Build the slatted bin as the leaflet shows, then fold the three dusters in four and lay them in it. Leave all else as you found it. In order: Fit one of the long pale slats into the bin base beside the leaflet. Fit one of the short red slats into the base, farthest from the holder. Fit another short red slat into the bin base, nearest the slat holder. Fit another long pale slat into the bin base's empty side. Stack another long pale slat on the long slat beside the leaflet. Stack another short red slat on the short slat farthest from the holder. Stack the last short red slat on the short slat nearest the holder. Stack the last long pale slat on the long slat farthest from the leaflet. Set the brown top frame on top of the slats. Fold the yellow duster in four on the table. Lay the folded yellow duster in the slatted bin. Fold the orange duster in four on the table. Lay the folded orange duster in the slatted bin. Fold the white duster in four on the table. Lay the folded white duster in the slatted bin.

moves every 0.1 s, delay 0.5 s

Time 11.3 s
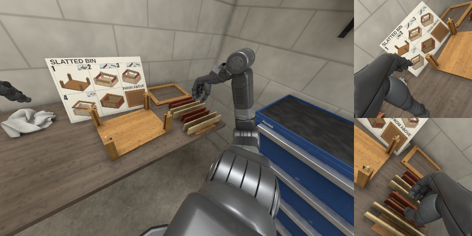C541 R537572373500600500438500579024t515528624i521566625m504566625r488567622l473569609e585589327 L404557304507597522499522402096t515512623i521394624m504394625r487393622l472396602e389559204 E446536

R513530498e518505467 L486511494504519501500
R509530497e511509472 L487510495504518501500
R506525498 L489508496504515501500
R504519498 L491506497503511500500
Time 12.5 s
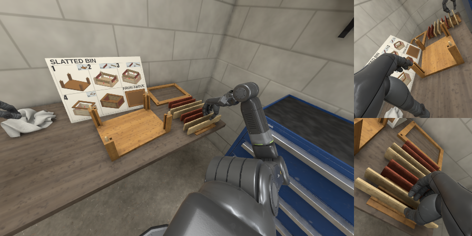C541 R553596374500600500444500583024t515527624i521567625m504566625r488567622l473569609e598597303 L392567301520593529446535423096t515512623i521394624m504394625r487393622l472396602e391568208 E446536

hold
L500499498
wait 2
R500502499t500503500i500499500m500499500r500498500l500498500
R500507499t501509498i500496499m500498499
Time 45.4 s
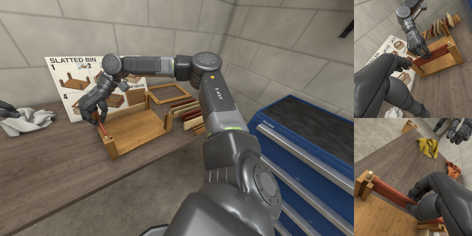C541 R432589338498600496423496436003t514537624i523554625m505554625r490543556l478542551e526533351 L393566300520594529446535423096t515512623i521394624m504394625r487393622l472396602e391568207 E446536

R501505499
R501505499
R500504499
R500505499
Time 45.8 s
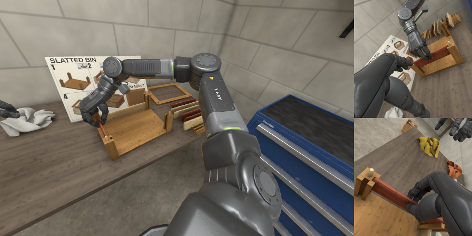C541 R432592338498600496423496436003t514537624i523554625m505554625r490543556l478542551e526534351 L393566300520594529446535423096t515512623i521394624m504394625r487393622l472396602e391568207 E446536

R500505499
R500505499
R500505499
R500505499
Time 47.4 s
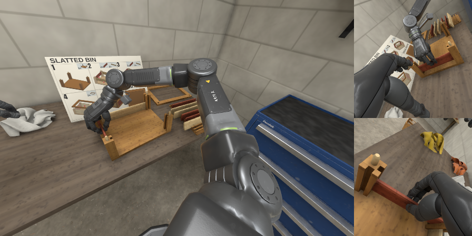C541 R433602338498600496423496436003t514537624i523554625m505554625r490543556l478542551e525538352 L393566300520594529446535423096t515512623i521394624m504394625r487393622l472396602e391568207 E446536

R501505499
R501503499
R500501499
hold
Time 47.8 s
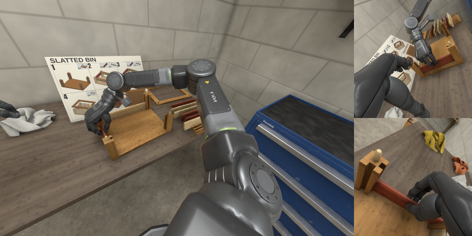C541 R432604338498600496423496436003t514537624i523554625m505554625r490543556l478542551e525539352 L393566300520594529446535423096t515512623i521394624m504394625r487393622l472396602e391568207 E446536

hold
Rt503519493i498489496m500491496
Rt500501500i500499500m500499500
Rt500499500i500501500m500501500
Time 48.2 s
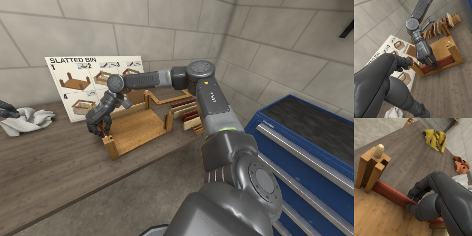C541 R432606338498600496423496436003t514537624i523554625m505554625r490543556l478542551e525539352 L393566300520594529446535423096t515512623i521394624m504394625r487393622l472396602e391568207 E446536

Rt500499500i500501500m500502500
Rt500499499i500502499m500502499
Rt500498500i500503500m500503500
Rt501495500i500507500m500506500r500498503l501498502
Rt501497500i500505500m501505500r500499503l500499503
Rt501499500r500498506l501498506
Rm501501500
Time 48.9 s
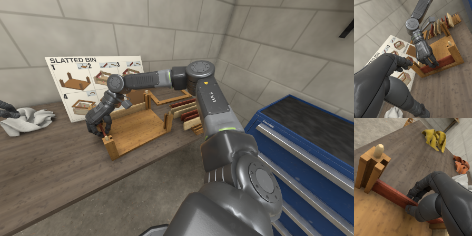C541 R432606338498600496423496436007t514534625i523556626m505556626r490543556l478542551e525540352 L393566300520594529446535423096t515512623i521394624m504394625r487393622l472396602e391568207 E446536

Rl500500502
Rr500500502l500500502
Rr500500502
Rr500500502
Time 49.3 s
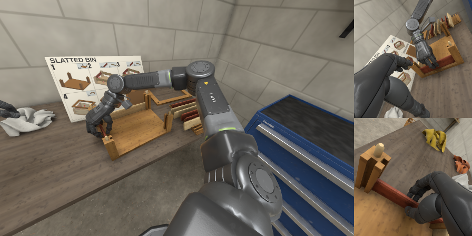C541 R432606338498600496423496436017t515530624i523562625m505562625r490542559l478540553e525540352 L393566300520594529446535423096t515512623i521394624m504394625r487393622l472396602e391568207 E446536

Rr500500502l501500501
hold
Rr500499501l500500501
Rr500499501
R501500499
hold
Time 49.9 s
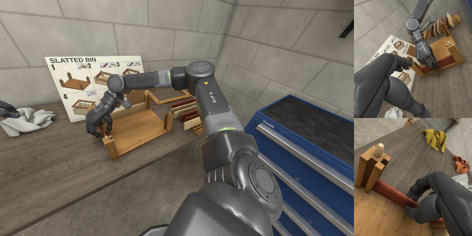C541 R432606338498600496423496436016t515531624i523562625m506562625r490541565l479539559e525540352 L393566300520594529446535423096t515512623i521394624m504394625r487393622l472396602e391568207 E446536

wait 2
R500488499
R500476499
R500460499
R501451498
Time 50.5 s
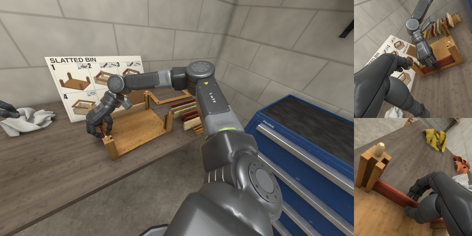C541 R433606338498600496423496436016t515531624i523562625m506562625r490540566l478539560e525540352 L393566300520594529446535423096t515512623i521394624m504394625r487393622l472396602e391568207 E446536

R501445499500501500500
R504448502500503500500
R514464511500509500500
R525481520500515499500
R532495525500518499500
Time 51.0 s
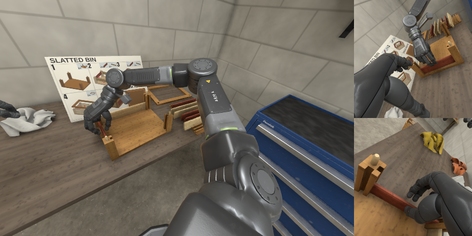C541 R433596338498600496423496436016t515531624i523562625m506562625r490540566l478539560e526534351 L393566300520594529446535423096t515512623i521394624m504394625r487393622l472396602e391568207 E446536

R533498526500519499500
R533499526500519499500
R532499526500519499500
R531499526501520499500
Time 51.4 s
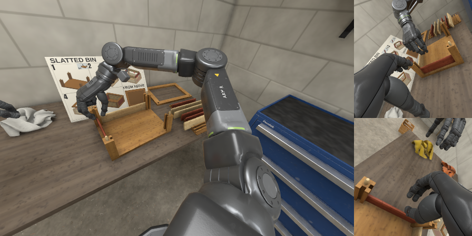C541 R436579341497600496418495442016t515531624i523562625m506562625r490540566l478539560e534529350 L393566300520594529446535423096t515512623i521394624m504394625r487393622l472396602e391568207 E446536

R531499525501520499500
R531499525500519499500
R532499526500519499500
R532499526501519499500
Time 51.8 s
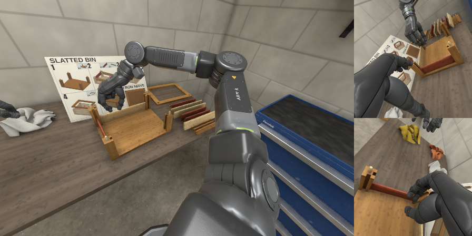C541 R449578352498600496406496465016t515531624i523562625m506562625r490540566l478539560e549531349 L393566300520594529446535423096t515512623i521394624m504394625r487393622l472396602e391568207 E446536

R532498525501519499500
R532498525501519499500
R532498526500519499500
R532499526500519499500
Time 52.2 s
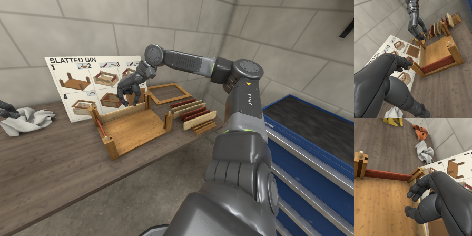C541 R461579363497600497400497492016t515531624i523562625m506562625r490540566l478539560e562535347 L393566300520594529446535423096t515512623i521394624m504394625r487393622l472396602e391568207 E446536

R532499526500520499500
R531499525501519499500
R531498525501519499500
R532498525501519499500
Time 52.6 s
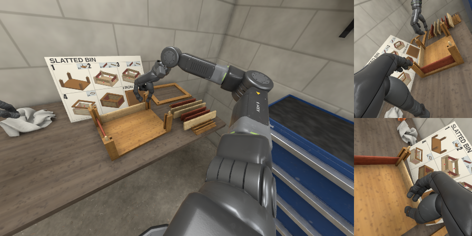C541 R472578372497600498401498515016t515531624i523562625m506562625r490540566l478539560e570541345 L393566300520594529446535423096t515512623i521394624m504394625r487393622l472396602e391568207 E446536

R532498526501520498500
R531499525500519498500
R532499526500519499500
R533500526501519499500
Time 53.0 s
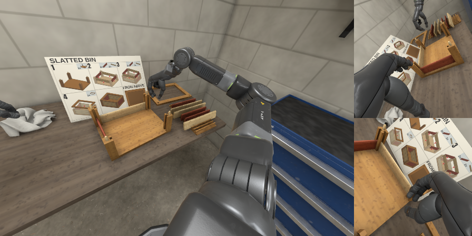C541 R486579384498600499410498543016t515531624i523562625m506562625r490540566l478539560e578552342 L393566300520594529446535423096t515512623i521394624m504394625r487393622l472396602e391568207 E446536

R533501527501519499500e506506497
R534509528501515499500
R535519529500511499500
R534528528500506499500
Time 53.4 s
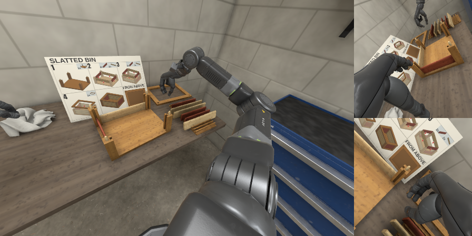C541 R499579395499600499425500566016t515531624i523562625m506562625r490540566l478539560e580558340 L393566300520594529446535423096t515512623i521394624m504394625r487393622l472396602e391568207 E446536

R530531526
R525533520
R517530513501500500500
R509523505
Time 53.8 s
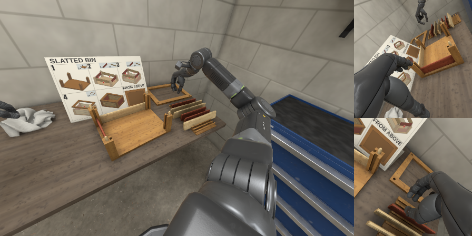C541 R512582406499600500442500581016t515531624i523562625m506562625r490540566l478539560e582562339 L393566300520594529446535423096t515512623i521394624m504394625r487393622l472396602e391568207 E446536

R503515501
R500507499
hold
hold
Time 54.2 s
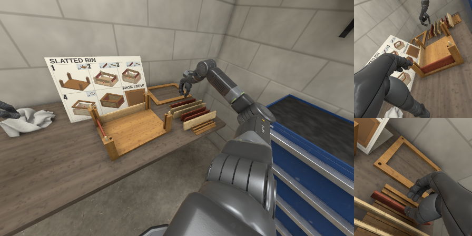C541 R523594416500600499445501583016t515531624i523562625m506562625r490540566l478539560e584567337 L393567300520594529446535423096t515512623i521394624m504394625r487393622l472396602e391568207 E446536

hold
R500499498
R500502498
R500504499
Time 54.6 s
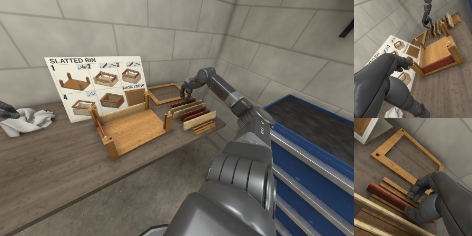C541 R525601417500600500445500583016t515531624i523562625m506562625r490540566l478539560e584568336 L392566300520594529446535423096t515512623i521394624m504394625r487393622l472396602e391568207 E446536

R500505499
R500504499
R500504498
R500504498
R500504499
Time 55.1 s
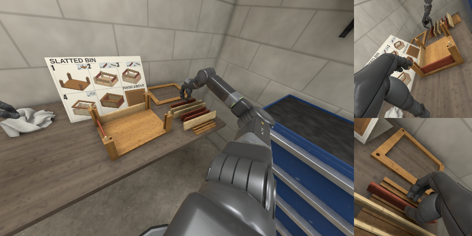C541 R525601417500600500445500583016t515531624i523562625m506562625r490540566l478539560e584569336 L392566300520594529446535423096t515512623i521394624m504394625r487393622l472396602e391568207 E446536

R500505499
R500505499
R500505498
hold
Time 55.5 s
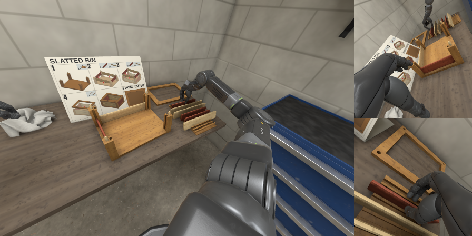C541 R525604417500600500445500583016t515531624i523562625m506562625r490540566l478539560e584569336 L393566300520594529446535423096t515512623i521394624m504394625r487393622l472396602e391568207 E446536

R500500499
R500499499
hold
hold
